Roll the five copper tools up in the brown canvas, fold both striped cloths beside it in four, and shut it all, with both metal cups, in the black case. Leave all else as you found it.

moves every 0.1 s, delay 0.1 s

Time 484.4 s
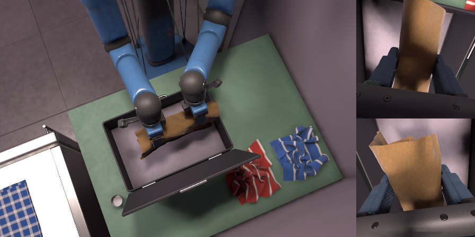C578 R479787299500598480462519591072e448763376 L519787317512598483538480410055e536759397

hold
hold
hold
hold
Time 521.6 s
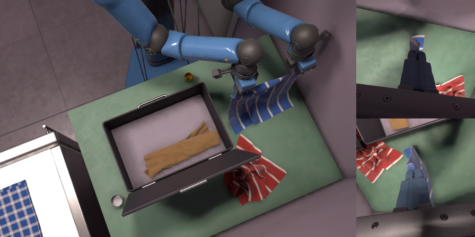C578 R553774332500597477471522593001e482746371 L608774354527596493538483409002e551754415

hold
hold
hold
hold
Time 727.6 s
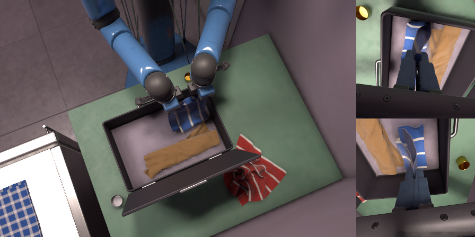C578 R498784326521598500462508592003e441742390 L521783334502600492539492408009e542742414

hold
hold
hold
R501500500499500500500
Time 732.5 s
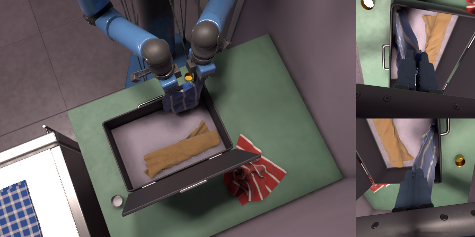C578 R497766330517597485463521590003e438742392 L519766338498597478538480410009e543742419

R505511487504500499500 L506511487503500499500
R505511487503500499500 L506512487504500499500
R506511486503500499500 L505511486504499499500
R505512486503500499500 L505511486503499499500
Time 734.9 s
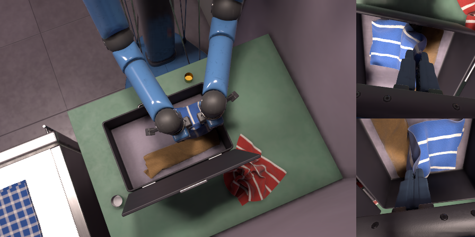C578 R507794304523597507462502592003e454741369 L529794313504600500539498408009e540737392

hold
hold
hold
R500505498 L501504498
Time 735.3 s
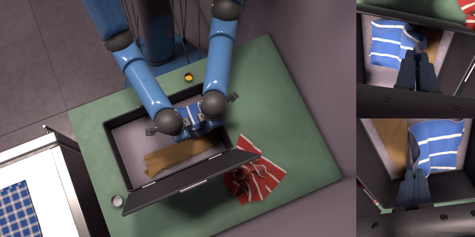C578 R507794304523597507462502592003e454741369 L529794313504600500539498408009e540737392

R501510496501500500500 L501509496501500500500
R502511495 L502511495
R502510495501500501500 L502511495501500501500
R502510495 L502511496
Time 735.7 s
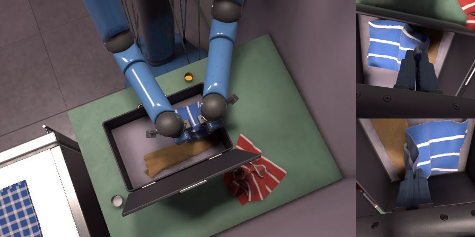C578 R507798302523597508462501592003e455740366 L530798311504600501539500408009e540735389

R502511497 L501511497
R499512503501500501500 L499512502501500501500
R496512508502500501500 L496512508
R495513510502500502500 L495512511501500502500
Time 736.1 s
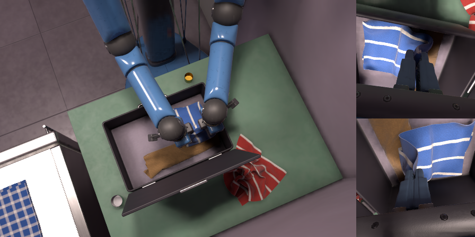C578 R508803302521597510462499592003e455740366 L530803311502600503539502408009e540735389

R495513511 L495512511502500502500
R494510512502500502500 L495511512503500502500
R494508513503500502500 L494509513503501502500
R495507513503500501500 L494507513503501501500
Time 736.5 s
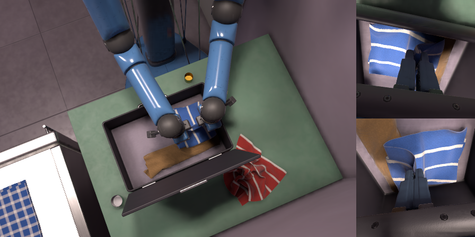C578 R505808307519597513462495592003e454741368 L528808316499600506539506408009e540736391

R495507512503500501500 L494506512503500501500
R494507511503500501500 L494507511503500501500
R495507511504500501500 L495507510503500502500
R495507510503500501500 L496507510503500502500
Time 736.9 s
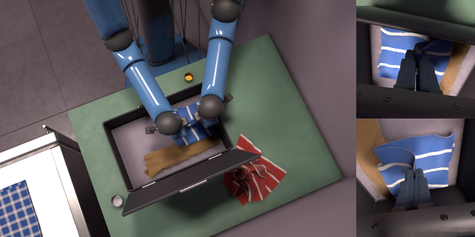C578 R503812312517597517462490592003e453741370 L525811321498599510538510408009e540737392

R496507509503500502500 L496508510503500501500
R496508509503500502500 L496508510503500501500
R496508509503500501500 L496508510503500501500
R495509510503500501500 L496509510503500501500
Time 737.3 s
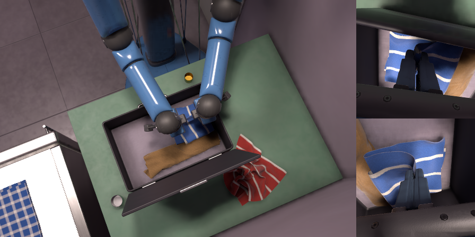C578 R501815316515596522462485591003e452741371 L523815326496599515538515409009e539737393

R495511510503500501500 L495511510503500501500
R496512510503500501500 L495512509503500502500
R496512510503500501500 L496511509503500502500
R497510509503500501500 L497510508502500501500
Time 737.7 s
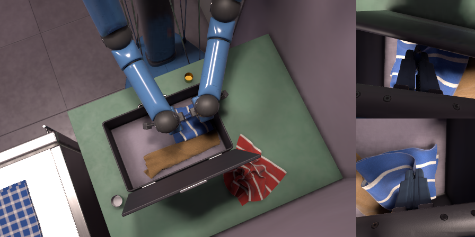C578 R499820321514596526463481591003e452741372 L521820330494598520537520410009e539737393

R497509507502500501500 L497509507502500501500
R497508506502500501500 L498508507502500501500
R498507506502500501500 L498507506502500501500
R499504503 L498504504
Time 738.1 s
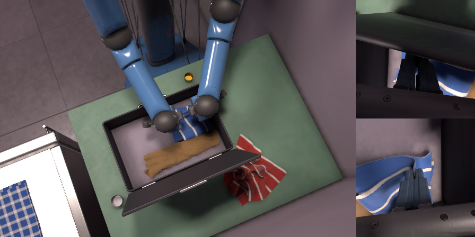C578 R498824324512595529463477590003e452741371 L520824333492597523537524410009e539737392

hold
hold
hold
R499501503503500501510 L499502503503500501510
R498503506506500502512 L498504505505500502505
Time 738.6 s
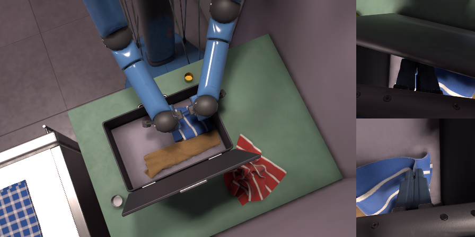C578 R497825325512595530463476590003e453741371 L520825334492597524537525411009e539736391

R498503505505500502500 L498502504505500502500
R498501503504500502514 L499501503504500501507
R499500503503500502500 L499500502503500501500
R499500503503500501500 L499500503503500502500
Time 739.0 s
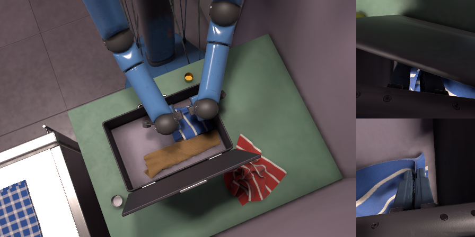C578 R497826326509592537464468588017e454741368 L519826336490595531536532413014e538735388

R498500504503500501500 L498500505503500502500
R498500504503500502500 L498500506504500501500
R498500506504500502500 L498499505504500501500
R498500506504500501500 L497499505504500502500
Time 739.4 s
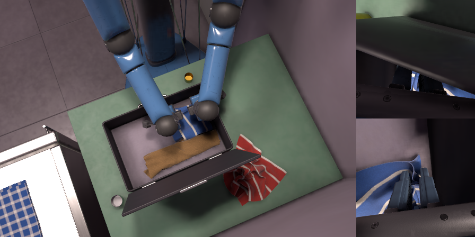C578 R496826328507591542465463586017e455740367 L518826338487593536536538414017e538734386

R498500505504500501500 L497500505503500502500
R497499506504500502500 L498500506503500501500
R497499506504500502500 L498500506504500501500
R498498505503500501500 L498498505503500501500
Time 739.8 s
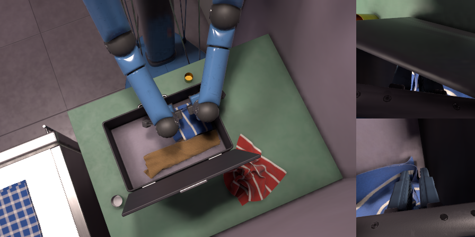C578 R495826331505588547466457584017e456740365 L517826340485590540535543417017e538733384

R500491501500500500500 L500491501
R501484498498500499500 L501484497498500500500
R502480496497500499500 L502480497497500499500
R502479496497500499503 L502479497497500498503
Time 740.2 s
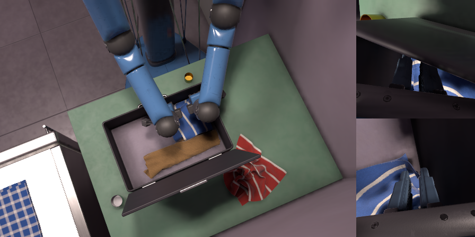C578 R495821331505588547466458584017e454741368 L517821340485590540534543417017e539735389

R503475495494500497500 L502475494494500497500
R503470493491500496505 L503470493490500496505
R503467493489500496500 L503467493489500496500
R503467493489500495503 L503467493489500495500
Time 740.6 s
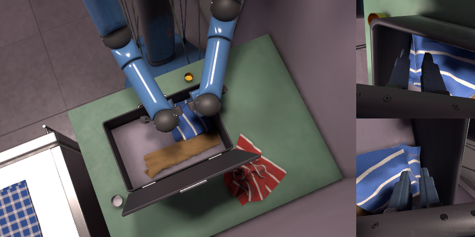C578 R496809328509593537464469588022e450742376 L519809337489595529536531412022e540739398

R503468493489500495500 L503467493489500495500
R503470493490500496500 L503470493490500496500
R502481495494500498500 L502482495494500497500
L501494498499500499503
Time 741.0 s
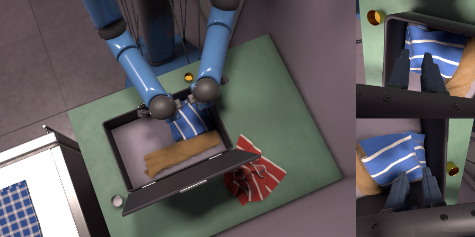C578 R497796325515596521463486592024e447742381 L520796334496599514538515409022e540740404

hold
L500500499500500500500
hold
hold
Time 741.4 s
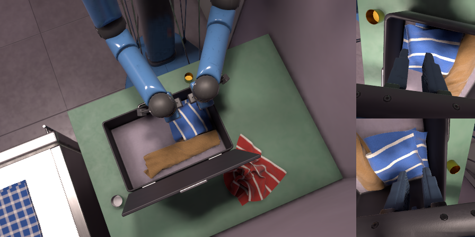C578 R497795325515597521463486592024e447742381 L520795334496599514538514409025e540740403

hold
R499492498497500500503 L509494498498498499500
R499484495494499501504 L519489494496495499503
R498482494493499501500 L522487493496494499500
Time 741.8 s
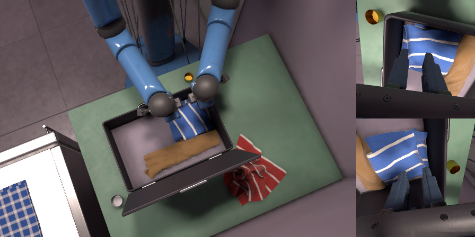C578 R497793324515597518462489592024e447742381 L523793333497599512540512409025e541740405

R498482495493500501506 L522486493496494498504
R498482495493500501500 L522486494496494498500
R498481495493500501505 L522486494496495498500
R497479494491500502500 L522487493496495498500
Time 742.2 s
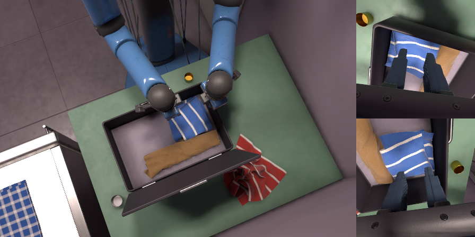C578 R496785322514599507462498592035e446743383 L533787330498600505549505413029e543741406

R497477493490500503505 L522488492496494498503
R498475493489501503500 L522494489497492498500
R498477494490501503500 L523501485498489499500
R498486496494500502500 L524504483499488499500
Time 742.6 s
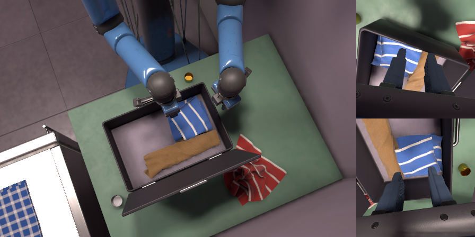C578 R495774319510599491463512592040e445743384 L542784326500600500558500419032e545740403

L524505484499488498504
L524505483499489498500
L524504484499489499500
L524503483499488499500
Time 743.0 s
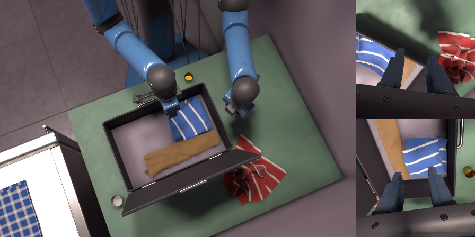C578 R495772318508599488462514592040e445743384 L553786318502600499572498431036e547738397

L524504484499488499504
L524504484499488499500
L522505484499489499500
L513510487499491499500
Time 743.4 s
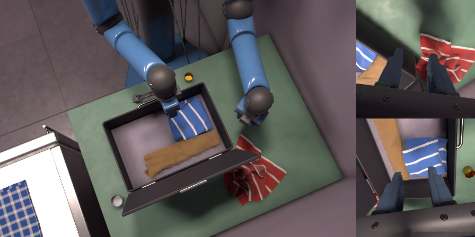C578 R495772318508599488462514592040e445743384 L564788311503600498584496445040e550736390

L504515490500492500500
L500517491500493500500
L500518491500494500500
L500518491500494501500
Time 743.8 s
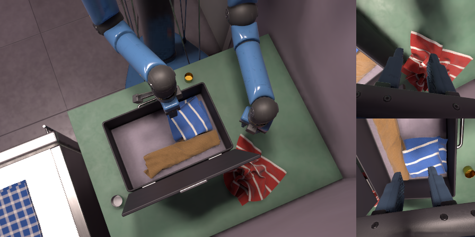C578 R495772318508599488462514592040e445743384 L566795306504600499589496455040e551733385

L500517492500494501500
L500510495500496500500
hold
hold
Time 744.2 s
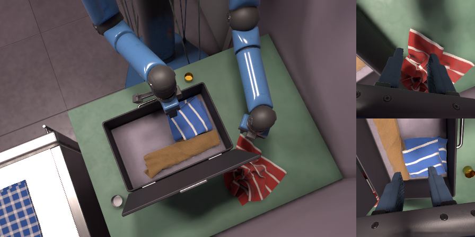C578 R495772318508599488462514592040e445743384 L566801303503600500592497462040e552732382

L500499501
hold
hold
R500502500 L500502500
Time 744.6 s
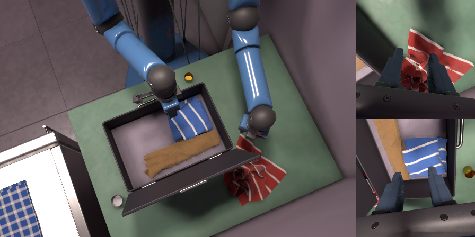C578 R495772318508599488462514592040e445743384 L566801303503600499592497462040e552732382

R500508500e500508500 L500509500e500509501
R500516500e500517500 L500516500e500518501
R500522500e500521500 L500522500e500522501
R500525500e499521501 L500525500e500521500
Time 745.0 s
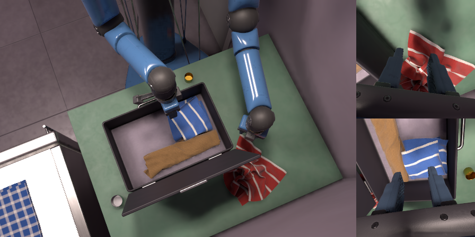C578 R495777318508599488462514592040e445749385 L566806303503600499592497462040e552738382

R500524500e499521501 L500524500e500521500
R500521500e500521500 L500522500e500521500
R500517500e501521499 L500517500e500521501
R500510500e501517498 L500510500e500518502
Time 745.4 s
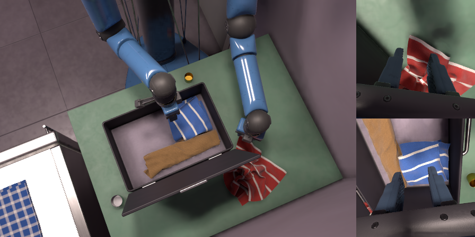C578 R495788318508599488462514592040e445758385 L566817303503600499592497462040e552747382

hold
hold
hold
hold
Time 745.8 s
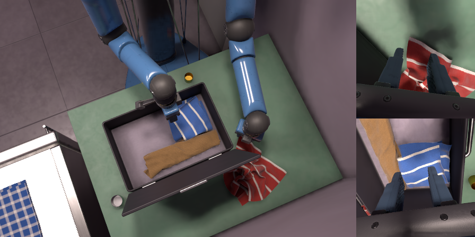C578 R495789318509599488462514592040e445760384 L566818303503600499592497462040e552749382

hold
L499507498500502500500
L498514496500504500503
L498516496500504501500
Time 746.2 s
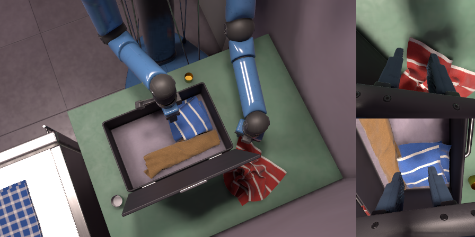C578 R495789318508599488462514592040e445760384 L566821303503600499592497460040e552749380

L498516496499504501500
L498517496499505500500
L498516496500505500500
L499514497
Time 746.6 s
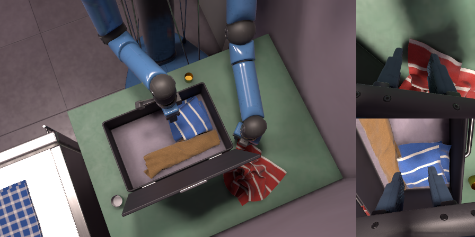C578 R495789318508599488462514592040e445760384 L565828301502600499588497453043e552746376

L500512499
L500509500
L501506500499500500496
hold
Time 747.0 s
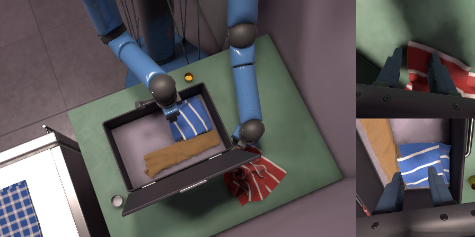C578 R495789318508599488462514592040e445760384 L565833300502600499588498452043e553745374

L502501500500500500491
L502501499
L502501499500500500496
L503501499
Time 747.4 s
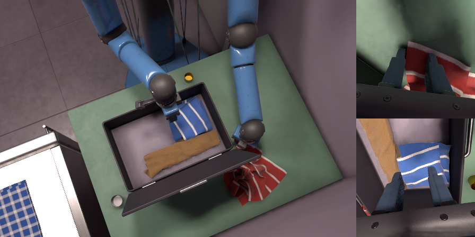C578 R495789318508599488462514592040e445760384 L566833300502600498588497452029e553744374

L503501499500500500495
L502501499
L502501500500500500496
L502501500
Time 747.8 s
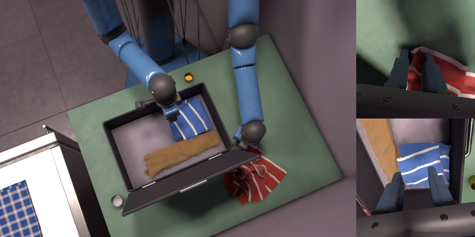C578 R495789318508599488462514592040e445760384 L567833299503600498588497452020e553744373

L502501499501500501495
L503501499
L503501499500500500492
L504501499500500500492
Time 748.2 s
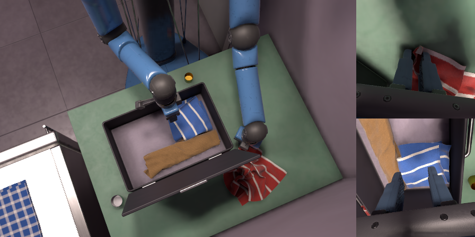C578 R495789318508599488462514592040e445760384 L568833298502600499588498452010e554743372

L504501499500500500495
L503501499
hold
hold
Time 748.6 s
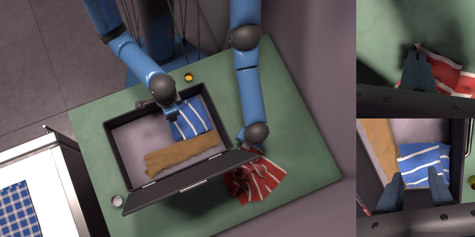C578 R495789318508599488462514592040e445760384 L569833298502600499588497452002e555742371

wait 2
L501497501
L502494502
L502492503
L502491503
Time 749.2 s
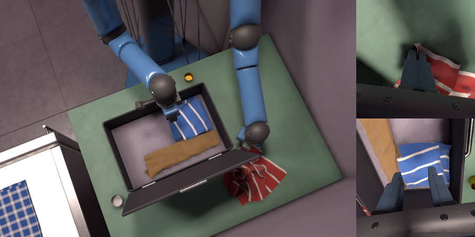C578 R495789318508599488462514592040e445760384 L570831298502600499588497452002e555744373

L504492507
L506494511500501500500
L507495513500502500500
L507494513
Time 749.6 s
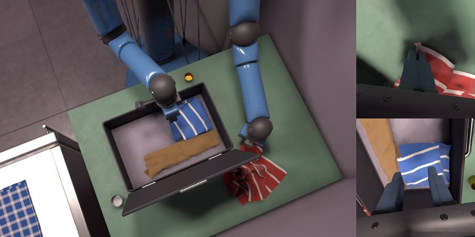C578 R495789318508599488462514592040e445760384 L572828302502600498587497451002e555748379

L507494513500501499500
L507495513500502499500
L504497508
hold
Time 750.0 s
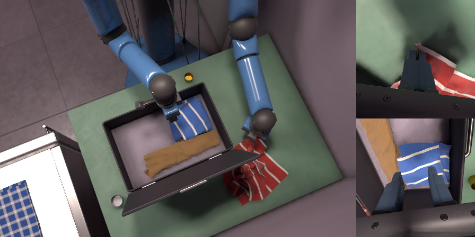C578 R495789318508599488462514592040e445760384 L575826308503600498586496449002e554751385

hold
hold
hold
L507500506
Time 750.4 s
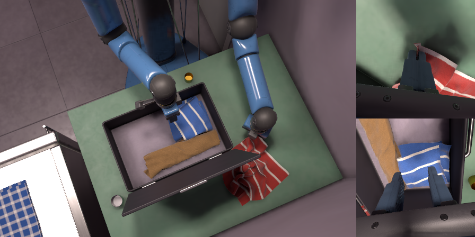C578 R495789318508599488462514592040e445760384 L575826308503600498586496449002e555751385

L514500512
L517500514501501500500
L517500513
L516500513501501499500
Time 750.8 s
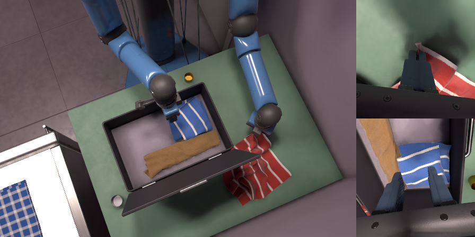C578 R495789318508599488462514592040e445760384 L581826312503600499586497449002e556752388

L516500513501501499500
L516500513501501499500
L516499513501501499500
L516499513
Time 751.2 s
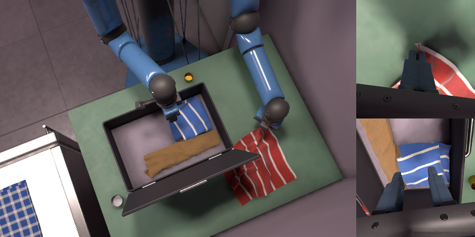C578 R495789318508599488462514592040e445760384 L588826318504600500585496447002e558753392

L516500514501501499500
L514500516502502499500
L511500518502503499500
L510500519502503498500
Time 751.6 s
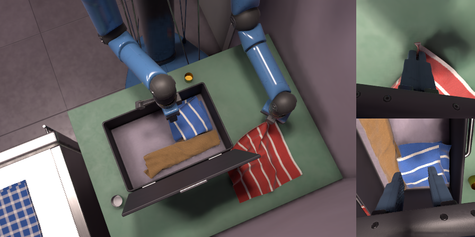C578 R495789318508599488462514592040e445760384 L595826325505600502584497445002e558755396

L510500521503503498500
L510499520503503498500
L510500520502503498500
L509500520502503498500
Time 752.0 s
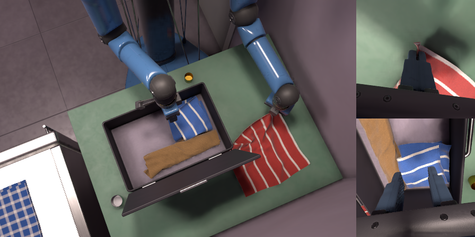C578 R495789318508599488462514592040e445760384 L599826333508600505581496441002e557756401

L509500521503503499500
L510500520503503499500
L509500519502503498500
L504500520501504498500
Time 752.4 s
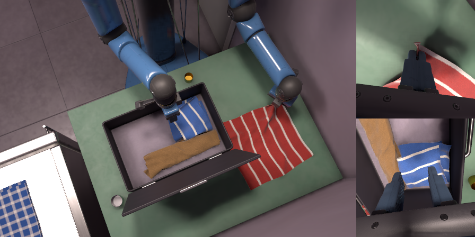C578 R495789318508599488462514592040e445760384 L603826342510599508578497438002e556758406

L499500521501504498500
L497500521502504498500
L497500520502505499500
L497500520502505499500
